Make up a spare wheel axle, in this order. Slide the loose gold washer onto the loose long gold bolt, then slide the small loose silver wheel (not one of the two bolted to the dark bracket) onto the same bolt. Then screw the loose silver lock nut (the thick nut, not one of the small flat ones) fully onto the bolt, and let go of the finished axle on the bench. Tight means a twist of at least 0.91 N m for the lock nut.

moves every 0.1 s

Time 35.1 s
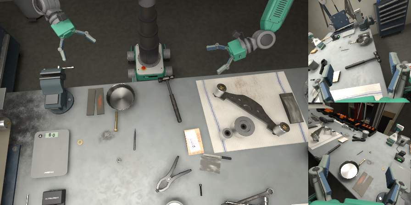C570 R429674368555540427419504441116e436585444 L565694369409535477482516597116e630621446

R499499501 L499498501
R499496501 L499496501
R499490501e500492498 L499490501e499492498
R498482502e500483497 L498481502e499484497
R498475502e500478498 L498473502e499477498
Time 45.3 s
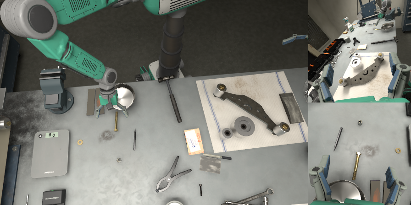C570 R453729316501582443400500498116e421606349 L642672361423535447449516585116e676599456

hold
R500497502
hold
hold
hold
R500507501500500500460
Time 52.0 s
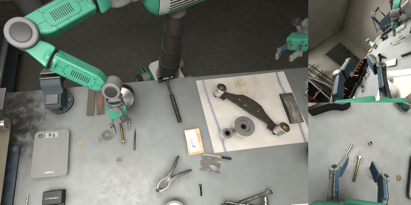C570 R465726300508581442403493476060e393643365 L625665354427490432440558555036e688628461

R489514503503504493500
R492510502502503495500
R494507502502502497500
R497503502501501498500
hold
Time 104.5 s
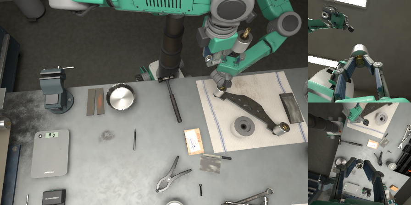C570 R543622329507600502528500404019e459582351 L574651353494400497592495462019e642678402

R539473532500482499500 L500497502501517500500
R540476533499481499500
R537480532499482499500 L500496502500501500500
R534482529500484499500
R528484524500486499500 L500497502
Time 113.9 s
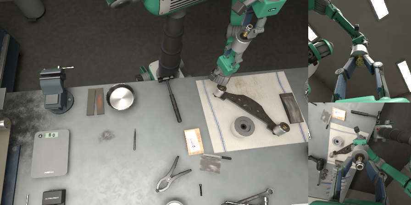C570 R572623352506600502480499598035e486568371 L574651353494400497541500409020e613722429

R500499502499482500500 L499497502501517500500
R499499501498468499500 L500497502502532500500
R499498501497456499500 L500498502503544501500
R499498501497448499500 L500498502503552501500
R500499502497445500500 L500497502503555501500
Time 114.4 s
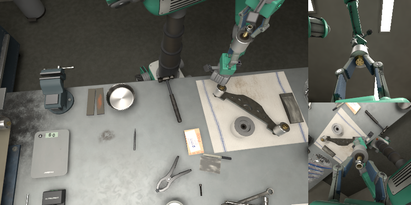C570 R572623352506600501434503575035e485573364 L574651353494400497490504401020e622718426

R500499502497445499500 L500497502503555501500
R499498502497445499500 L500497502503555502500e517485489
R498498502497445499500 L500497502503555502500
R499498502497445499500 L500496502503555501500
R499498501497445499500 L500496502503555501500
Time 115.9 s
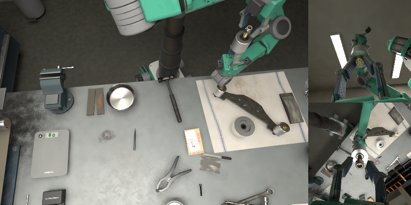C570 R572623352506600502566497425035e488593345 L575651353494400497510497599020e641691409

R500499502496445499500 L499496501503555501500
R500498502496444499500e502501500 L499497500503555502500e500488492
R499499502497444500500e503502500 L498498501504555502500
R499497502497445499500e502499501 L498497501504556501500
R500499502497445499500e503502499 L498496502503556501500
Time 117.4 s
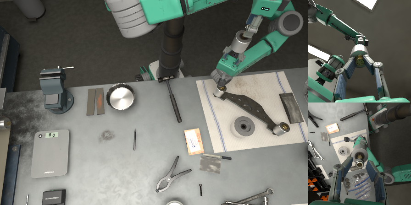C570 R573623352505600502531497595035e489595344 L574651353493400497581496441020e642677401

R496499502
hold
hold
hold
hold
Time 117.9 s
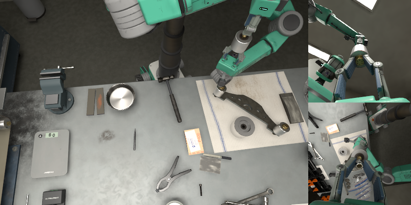C570 R572623352505600502531497595020e489595344 L574651353493400497581496441020e642677401

hold
R499498502500502500500 L499497502500498500500
R499498502500514500500 L500497502499486500500
R499498502501528500500 L500498501498472500500
R499498502502542501500 L500497501497458499500
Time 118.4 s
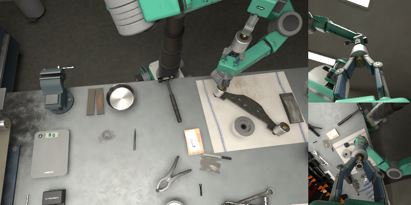C570 R572623353506600501555496583020e488593345 L574651353494400497593495465020e642678402

R499498502503551501500 L500497501497449499500
R500499502503555501500 L501498502497445499500
R499499501503555501500 L501498502496444499500
R499498501503556501500 L501497502496444498500
R499498501503557501500 L501497502496444499500
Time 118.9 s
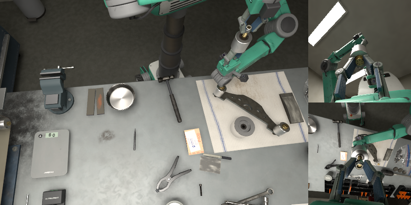C570 R572623352506600502600494499020e486586349 L574650353493400497580492559020e643684405

R499499502503556502500e499484515 L501498502496444499500
R499499502503556502500 L500498502496444499500
R499498502503556501500 L500497503496444499500
R499498502502556501500 L500497503496444499500
R499498501502556501500 L500497502497444499500
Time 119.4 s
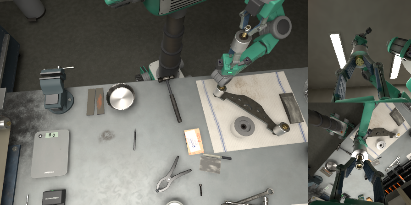C570 R572623353505600502552499415020e485578357 L575650353493400498493498600020e641691409

R499499502502556501500 L500498502497444499500e493519510
R499498502503556501500 L499498502497444499500
R499498502503556501500e503493511 L499498502497444499500
R499498501502556501500e503499502 L499498502497444499500
R499499501502556501500e502502498 L499498502497444499500
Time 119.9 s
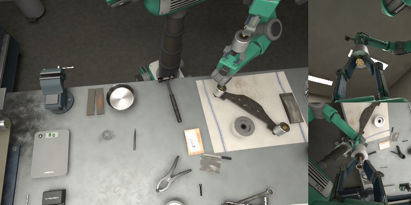C570 R572623353506600502465504406020e485573364 L575650354494400498417504555020e638701415

R499499500503556501500e503501499 L498498502496444499500
R499499501503556501500e503501500 L498498502496444498500
R499498502503556501500e503501499 L498497502497444498500
R499498502503556501500e503502498 L498498501497444498500
R499498502503557501500e503501499 L498498501497444499500
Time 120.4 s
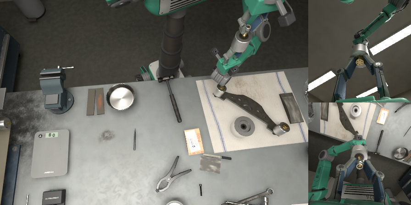C570 R572623353506600502402506480020e484572364 L574650354494400498409506458020e631710420

R499499501503557501500e503501500 L498498500497444499500
R499498502503556501500e503502499 L498498501497444498500
R500498502503556501500e503502498 L498498501497444498500
R500498502502556501500e503499502 L499498501497444499500
R500499501502555501500 L499498500497445499500
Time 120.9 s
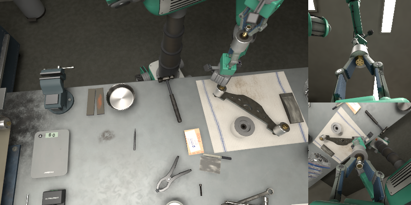C570 R572624353505600502439502580020e485572364 L574651353494400498498502400020e621718426

R499499501502547500500 L499498501498453499500
R499498502502537500500 L499497502498464499500
R499498502501521501500 L500497502499479500500
R500498501500508501500
L500498501
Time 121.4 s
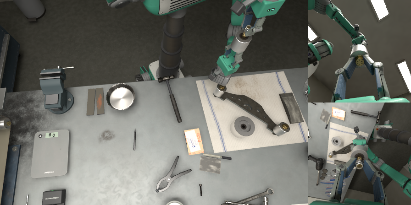C570 R572624353505600502479499598019e486569370 L574650353494400497540500408020e614722429

hold
hold
R499498502499501500515
hold
R499498501
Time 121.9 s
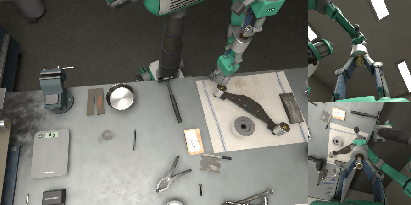C570 R572624353505600502480499598019e486569370 L574651353494400497540500408020e614722429

hold
hold
hold
R500499502499495500500 L500497502500505500500
R500499502499482500500 L499497502501517500500
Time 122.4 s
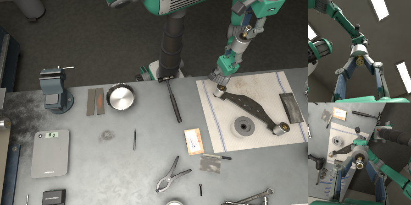C570 R572624352505600501477500597035e486569370 L574651353494400497538500408020e614722429

R499499502499468499500 L499497502502531501500
R499499502498456499500 L499497501503544501500
R499499501497448499500 L499497501503552501500
R500499502497445499500 L500497502503555501500
R500498502497445499500 L500497503503555502500
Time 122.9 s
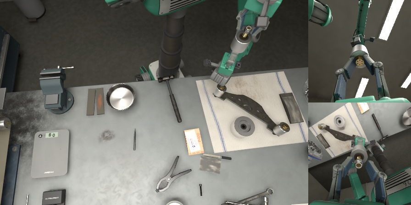C570 R572624353506600502410504543035e484575361 L574651353494400497452506413020e625716424

R499498502496445499500 L500497503503555502500
R499499502496445499500 L500497503503555501500
R499499502497445499500 L500496502503555501500
R500499502497444500500 L500496502503555502500
R500498501497445500500 L500497502503555502500
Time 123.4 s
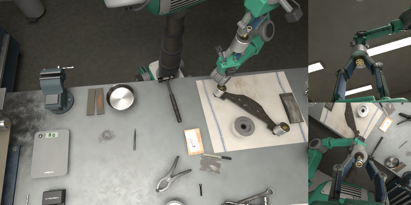C570 R572624353506600501411506454035e485583352 L574651354494400497401507485020e634707418

R499499502497445499500 L500497502503555501500
R499499502497445499500 L500497502503555501500e509484489
R499499502497444499500 L499496501503555502500
R499498502497445499500 L500497501503555502500
R499498502497445499500 L500497501503556502500
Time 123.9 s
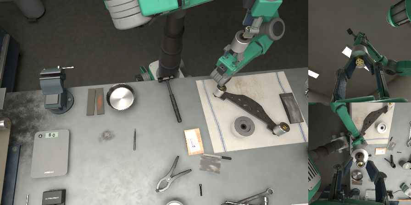C570 R572623353506600501501501400035e487591346 L574651353494400497443501582020e639698413

R499499502497445499500 L500497501503556501500
R500499502497445500500e505509495 L500496501503555501500
R500499501496444500500e503501500 L500496501503555502500
R500498502496444499500e501500500 L499497501503555502500
R499499503497445499500e501501500 L499497501503555501500
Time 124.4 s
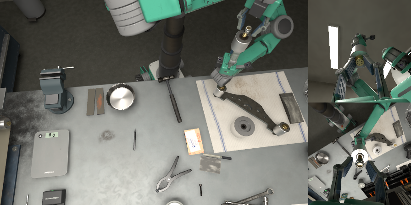C570 R572624353506600501586496449035e488593344 L574651353494400498539495592020e642689408

R498499502497445499500e502503499 L499497501504555501500
R499499501497445499500e502502499 L499497501504555501500
R499498501497445499500e502502499 L499497501503555502500
R499498502497445499500e502501500 L499496501503555502500
R499499502497445499500e503503499 L498497501504555501500
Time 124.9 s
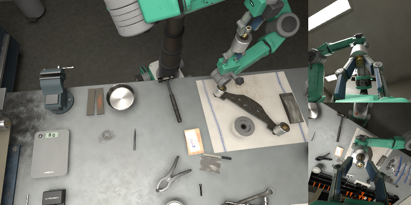C570 R572624353506600502589494545035e488594344 L574651353494400497599493515020e643682404

R499498502496444499500e503502499 L498497501503556501500
R499499501497448499500e502501499 L499497501503552502500
R499499501497456500500 L498497502503543501500
R499498502498469500500 L498497502502531501500
R500498502499484500500 L499497502501516500500
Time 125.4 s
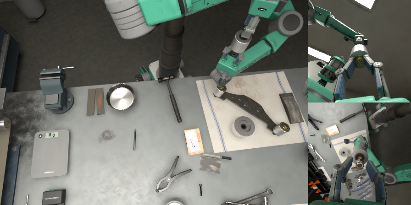C570 R572624353505600501535497594035e489595344 L574651353494400497583496445020e642676401

L500497501500505500500
hold
hold
R499499503500500500465 L499497502
R498499503
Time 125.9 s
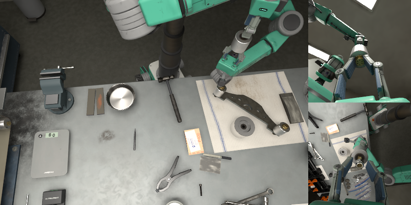C570 R572624353505600502531497595035e489595343 L574651353494400497581496441020e642676401

hold
hold
hold
hold
hold
R499498502500503500500 L500497502500497500500
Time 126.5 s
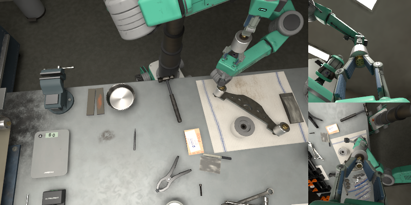C570 R572624353505600502531497595020e489595343 L574651353494400497581497441020e642676401

R499498502500514500500 L500497502499486500500
R499499502501528500500 L500497501498472499500
R499499501502542500500 L500498501497459499500
R499499501503551501500 L500497502497449499500
R499498501503555501500 L500497502496445499500
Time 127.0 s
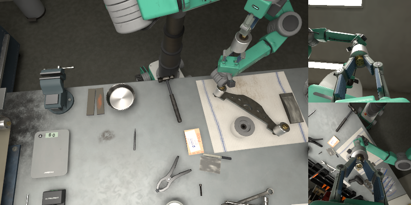C570 R572624353506600501570495571020e487591345 L574651353493400497598494482020e643679403

R499498502503556501500 L500497503496444499500
R499499502503556501500 L501497503496444499500
R499499501503556502500 L501497503496444499500
R500499501503556501500 L501497502496444499500
R500499502503556501500e499484515 L500497502496444499500
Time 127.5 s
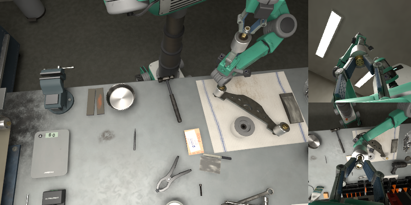C570 R572624353506600502595495469020e485584351 L574651353494400497559494580020e643686407

R499499502503556501500 L499497502496444498500
R499498502502556501500 L499497503496444498500e495518509
R499498502502556501500 L499497503496444499500
R499499502502556501500 L499498502497444499500
R499499501503556501500 L499498501497444499500
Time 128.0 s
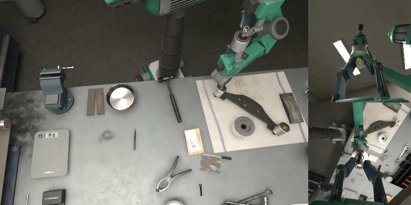C570 R572624353505600502524500403020e484575360 L574650354493400498463501593020e640695411

R499499501503556501500e503492511 L499498501497444499500
R499498501502556501500e503497505 L499497501497444499500
R499498501502556501500e503499502 L499498502497444500500
R499499501503556501500e503501500 L499498502496444499500
R499499502503556502500e503502499 L498498501496444499500
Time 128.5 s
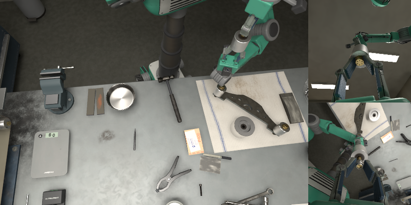C570 R572624353506600502431506428020e484573364 L574650354494400498402506518020e636704416

R499498502503557502500e504502498 L498498501497443498500
R499498502503556502500e504501499 L499498501497444498500
R499499502503556501500e503501500 L499498501497444498500
R499499502503556501500e503502499 L499498500497444499500
R499498502503557501500e503503498 L499498500497444499500
